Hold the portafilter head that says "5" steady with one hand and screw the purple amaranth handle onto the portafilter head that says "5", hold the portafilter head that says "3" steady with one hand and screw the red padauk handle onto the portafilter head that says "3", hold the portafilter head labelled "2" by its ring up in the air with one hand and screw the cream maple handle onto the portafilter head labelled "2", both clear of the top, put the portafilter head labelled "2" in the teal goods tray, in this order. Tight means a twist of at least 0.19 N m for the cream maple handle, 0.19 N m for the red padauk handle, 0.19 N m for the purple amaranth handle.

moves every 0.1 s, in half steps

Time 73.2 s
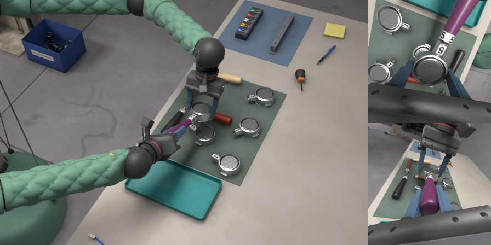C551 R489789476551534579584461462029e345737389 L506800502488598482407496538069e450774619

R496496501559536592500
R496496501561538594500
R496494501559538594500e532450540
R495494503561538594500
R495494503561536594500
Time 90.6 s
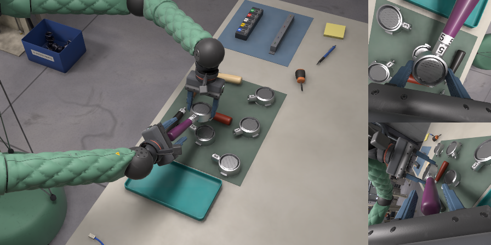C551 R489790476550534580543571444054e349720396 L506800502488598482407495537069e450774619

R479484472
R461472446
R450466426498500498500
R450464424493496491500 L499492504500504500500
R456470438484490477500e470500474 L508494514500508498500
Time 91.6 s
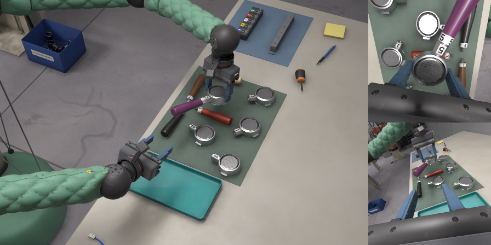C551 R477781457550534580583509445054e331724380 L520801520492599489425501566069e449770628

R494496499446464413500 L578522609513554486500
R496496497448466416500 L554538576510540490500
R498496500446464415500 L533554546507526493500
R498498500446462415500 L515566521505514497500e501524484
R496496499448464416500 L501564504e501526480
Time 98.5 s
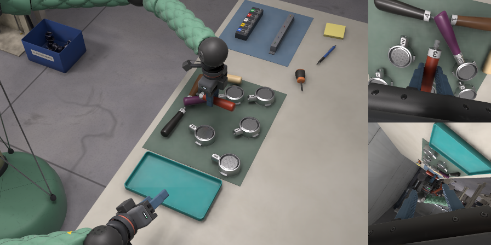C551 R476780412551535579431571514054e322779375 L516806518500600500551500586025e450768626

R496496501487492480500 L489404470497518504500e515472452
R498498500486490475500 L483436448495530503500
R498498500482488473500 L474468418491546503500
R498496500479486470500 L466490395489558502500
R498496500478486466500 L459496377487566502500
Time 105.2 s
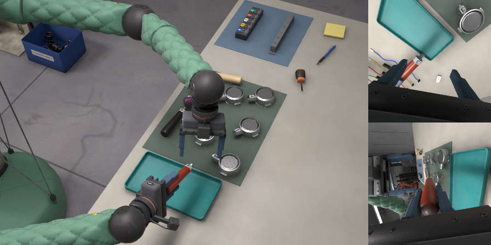C551 R487787430551534579498592462029e333789387 L506783448492596473599511507094e454762572

L574500566518398511500e501482504
L573512568523396510500
L568534565527398509500
L555566554527408507500
L541592542526422504500
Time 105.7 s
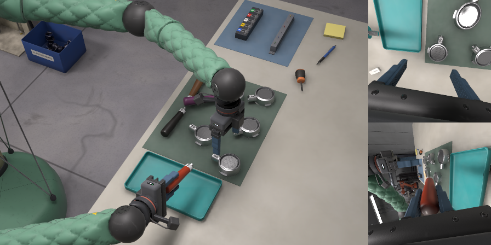C551 R487787430551534579498592462029e333789387 L525794465500600493552506585094e454760574

L522604526518448503500e489536459
L506600511510472500500e490536466
L497578506504488499500
L496550501
L496522499
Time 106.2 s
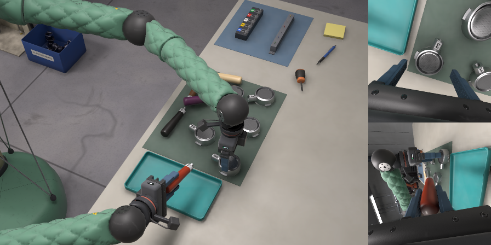C551 R487787430551534579498592462029e333789387 L527816468500600500534500594094e453768573

L496506499500500500500
hold
hold
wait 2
L496502499
L498510500
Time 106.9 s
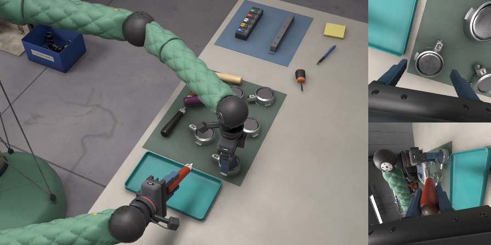C551 R487787430551534579498592462029e333789387 L527817468500600500534500594094e453769572

L498526500
L498536500500498498500
L496532499
L496516499500500500500
L496504499
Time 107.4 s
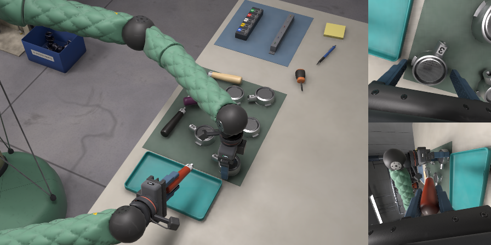C551 R487787430551534579498592462029e333789387 L527825468500600500533500594094e452773572

hold
L498496500500500500460
L498496500500500500460
L496496499500500500460
L496496501500500498460
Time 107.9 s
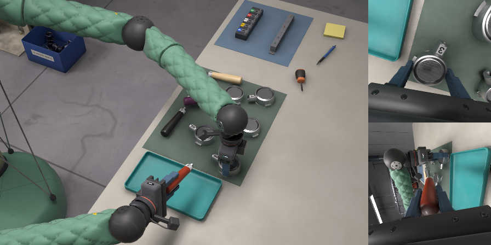C551 R487787430551534579498592462029e333789387 L527825468500600500533500594069e452773571

L498496500500500498460
L498496500500500500490
L498496500500500500490
L496496499500500500490
hold
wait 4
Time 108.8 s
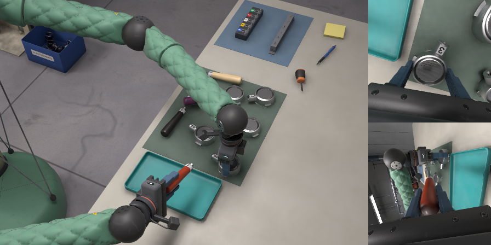C551 R487787430551534579498592462029e333789387 L527825468500600500534500594069e452773571

L498480502
L498460502
L496428499
L494406499500498500500e502458468
L492406501498486502500e500460476
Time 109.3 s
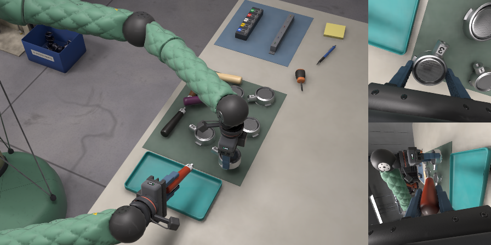C551 R487787430551534579498592462029e333789387 L527812467500600500533500594069e453767572

L487426502497470504500e498476475
L478458498495442505500e497500481
L468484496492418509500e495522493
L462496497494406513500e494528497
L460494499493402515500e496530499
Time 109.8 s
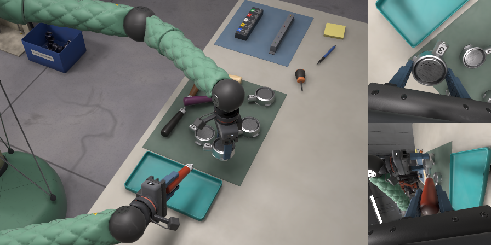C551 R487787430551534579498592462029e333789387 L521803467496600493472505596069e454767576

L460494499495404515500e494534501
L460494499497402518500e494532499
L463492493497416518500e495524491
L468490488497432516500e495522485
L471488481500458510500e495512473
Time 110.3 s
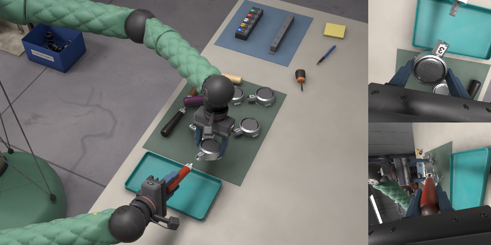C551 R487787430551534579498592462029e333789387 L512802466490598484413499549069e453774582

L472484473501482504500e495504461
L480482476500494502500e496496463
L488486486
L493490495
hold
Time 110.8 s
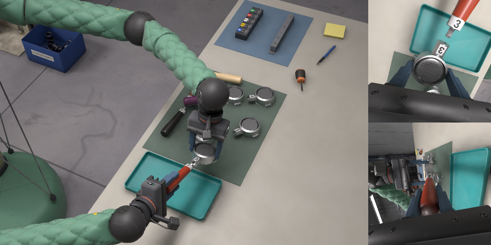C551 R487787430551534579498592462029e333789387 L507800461489598483407496536069e453774579

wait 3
L496494499
L496494497
hold
L496494499
hold
hold
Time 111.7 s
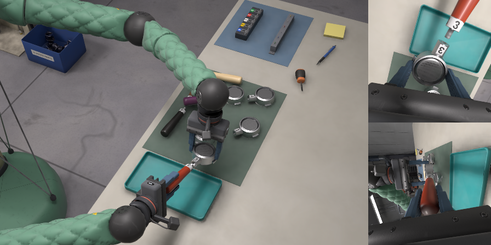C551 R487787430551534579498592462029e333789387 L507800461489598483407496537069e453774579

hold
R498498502
R499500504502500500500
R503502507
R503502509
R503500509
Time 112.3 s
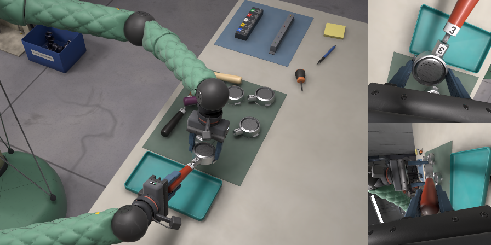C551 R488788431550533580497593463029e334790388 L507800461489598483407496537069e453774578

hold
R497496504502502502500
R498496502516512523500
R498496502532520548500
R498496500545528567500
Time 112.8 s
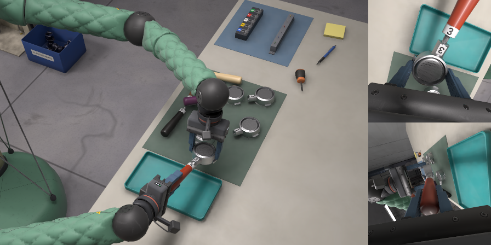C551 R489789432550533580470593480029e335789388 L507800461489598483407496536069e453774579

R498496502553536582500
R498496502556538587500e513468498
R498496502556538587500
R498494500558538587500
R498496500559538592500
